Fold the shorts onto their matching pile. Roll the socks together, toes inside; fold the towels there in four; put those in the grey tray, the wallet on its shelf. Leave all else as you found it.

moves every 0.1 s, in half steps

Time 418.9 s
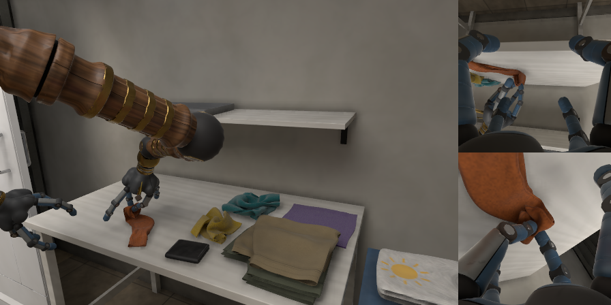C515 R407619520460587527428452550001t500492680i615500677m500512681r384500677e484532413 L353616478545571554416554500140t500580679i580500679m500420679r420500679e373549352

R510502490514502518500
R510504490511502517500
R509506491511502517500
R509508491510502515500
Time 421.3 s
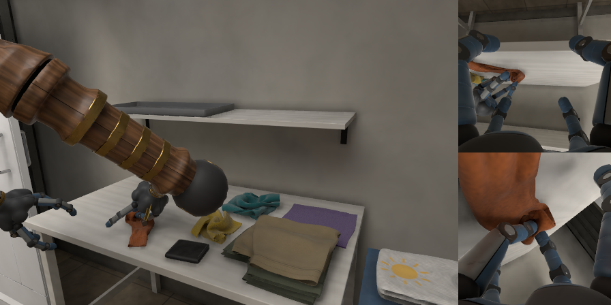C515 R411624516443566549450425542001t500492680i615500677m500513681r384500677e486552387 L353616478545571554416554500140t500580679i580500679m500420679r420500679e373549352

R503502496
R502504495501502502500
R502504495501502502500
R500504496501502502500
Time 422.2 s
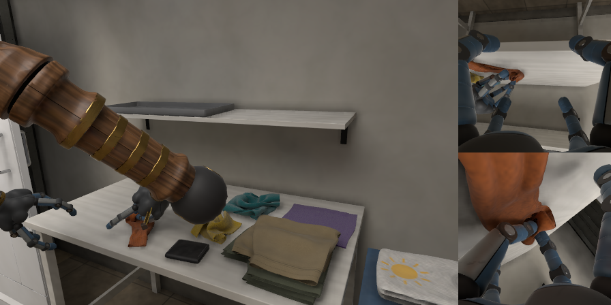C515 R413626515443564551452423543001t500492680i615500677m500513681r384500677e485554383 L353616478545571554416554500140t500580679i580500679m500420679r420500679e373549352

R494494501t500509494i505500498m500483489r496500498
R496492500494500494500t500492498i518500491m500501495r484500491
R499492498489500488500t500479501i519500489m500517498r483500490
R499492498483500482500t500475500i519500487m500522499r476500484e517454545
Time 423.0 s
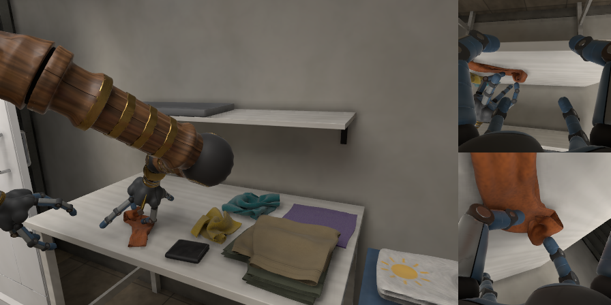C515 R413624514458582538439443555050t500465679i643500659m500535679r355500658e489540399 L353616478545571554416554500140t500580679i580500679m500420679r420500679e373549352

R501498497477500474500m500499500
R501498497479500477500e483454566
R500498496482500480500
R500498496488500486500
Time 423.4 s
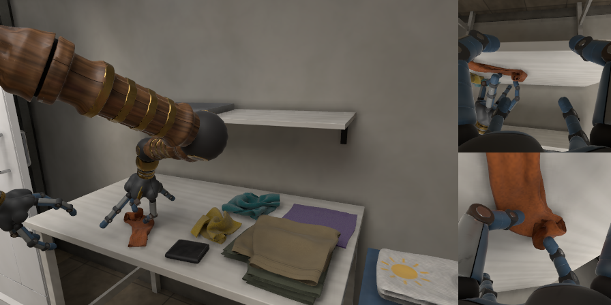C515 R415625513475594522430467563050t500465679i646500658m500535679r354500658e486530412 L353616478545571554416554500140t500580679i580500679m500420679r420500679e373549352

R502498495494500492500
R503498494494498494500
R502498495495498496500
R503498496495500496500
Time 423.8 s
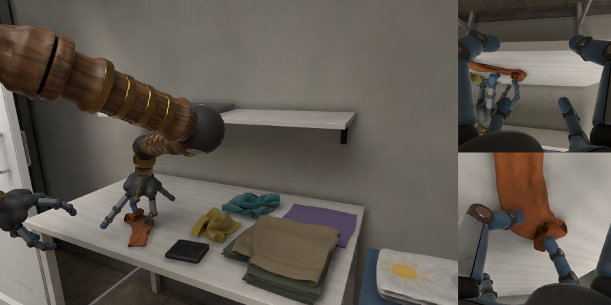C515 R416625512479596518428472564050t500465679i646500658m500534679r354500658e485528415 L353616478545571554416554500140t500580679i580500679m500420679r420500679e373549352

R503498496
R502498495498500496500
hold
R499496498
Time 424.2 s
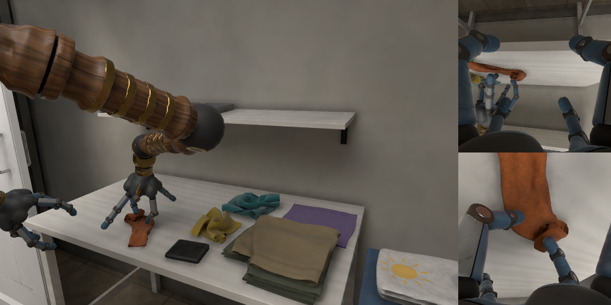C515 R417625511482597516428476564050t500465679i646500658m500534679r354500658e485527416 L353616478545571554416554500140t500580679i580500679m500420679r420500679e373549352

R499498498
R499498498501500502500
hold
R499498498
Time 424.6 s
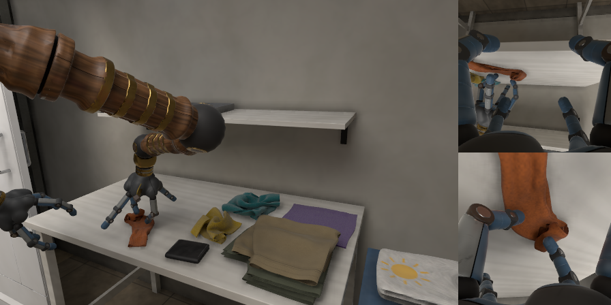C515 R417624511481597517428475564050t500465679i646500658m500534679r354500658e485528415 L353616478545571554416554500140t500580679i580500679m500420679r420500679e373549352

hold
hold
hold
R496502502494500492500t500504500m500496500
R495504503488498486500t500503499m500495498
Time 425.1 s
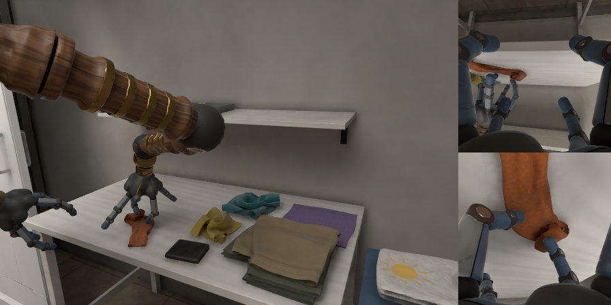C515 R417625510483597515427478565048t500466679i646500658m500534679r354500658e484527417 L353616478545571554416554500140t500580679i580500679m500420679r420500679e373549352

R494504506488498486500t500501500m500498500
R496504505491498487500t500501500m500497499
R497500504492496489500t500506498i497500502m500492497r502500502
R497498504493494490500t500499500i500500499m500500501r500500499
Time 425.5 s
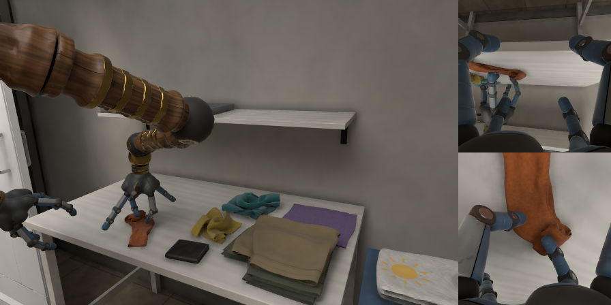C515 R417626511491599508425488565042t500468678i646500658m500530678r354500658e478524424 L353616478545571554416554500140t500580679i580500679m500420679r420500679e373549352

R497498504494494492500t500503499i498500501m500495499r501500501
R497498504494496494500t500498502i502500498m500504502r498500498
R496496505496496493500t500502500i500500501m500497499r498500498
R496492505495494491500t500499501i502500499m500504501r497500497
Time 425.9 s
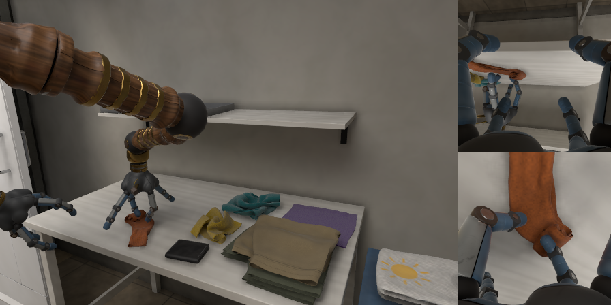C515 R417626512496600503422495562038t500470678i645500658m500527678r357500660e474522429 L353616478545571554416554500140t500580679i580500679m500420679r420500679e373549352

R495488503492494489500m500503501r496500497
R494482506491496487500e469474535
R493478504491496487500r497500497
R495476503492496489500r499500499
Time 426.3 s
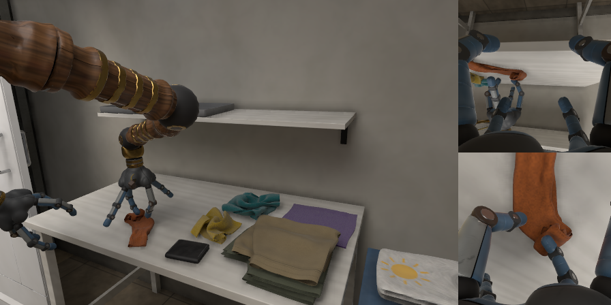C515 R416622513506600496419507559041t500470679i645500658m500530679r354500657e468517435 L353616478545571554416554500140t500580679i580500679m500420679r420500679e373549352

R493476504493498490500
R491480505494498492500
R492484506496496493500
R489486508497496495500
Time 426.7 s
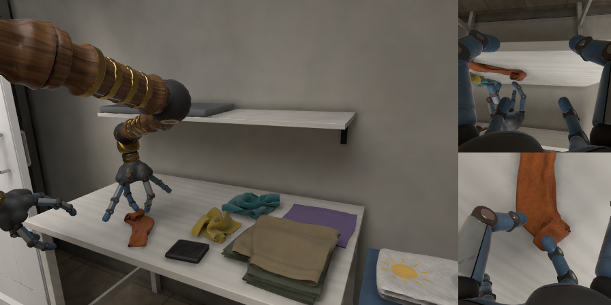C515 R415618514512599492419515556041t500470679i645500658m500530679r354500657e464514440 L353616478545571554416554500140t500580679i580500679m500420679r420500679e373549352

R485488510498498496500
R480490513498498496500
R475492513499496498500
R477492512
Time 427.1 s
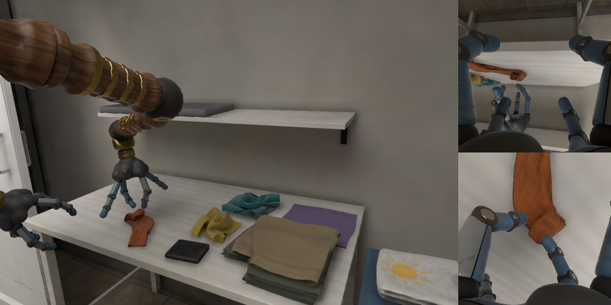C515 R411616517514599491418517554041t500470679i645500658m500530679r354500657e458513443 L353616478545571554416554500140t500580679i580500679m500420679r420500679e373549352

R486496508
hold
R499498498
hold
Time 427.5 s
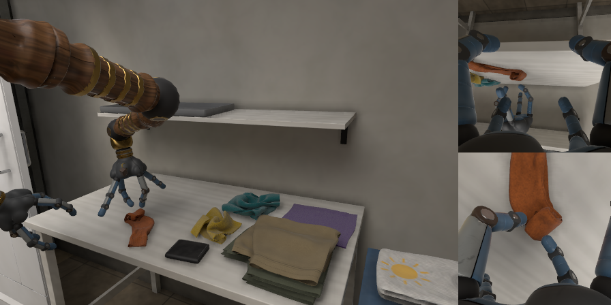C515 R410616519514599491417517554041t500470679i645500658m500530679r354500657e456513444 L353616478545571554416554500140t500580679i580500679m500420679r420500679e373549352

hold
R499498498499500498500
R492500502
R480504509498498496500e466496516
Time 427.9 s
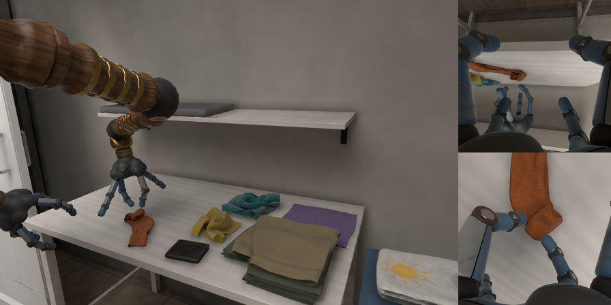C515 R409616519515598490418518554041t500470679i645500658m500530679r354500657e455513444 L353616478545571554416554500140t500580679i580500679m500420679r420500679e373549352

R475506513497498495500
R477506512497500495500
R481510508497500495500
R489510506
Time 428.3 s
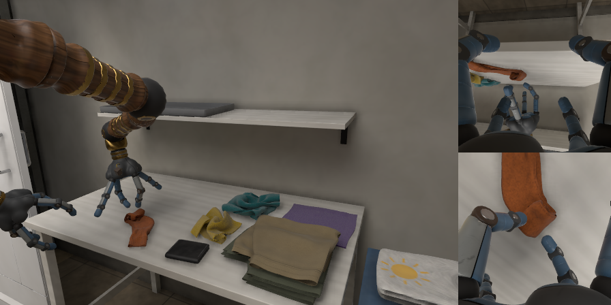C515 R405618522519597488418522553041t500470679i645500658m500530679r354500657e446514448 L353616478545571554416554500140t500580679i580500679m500420679r420500679e373549352

R493510504500500496500
R494510501500500496500
R493512499498500496500
R496512500498500496500
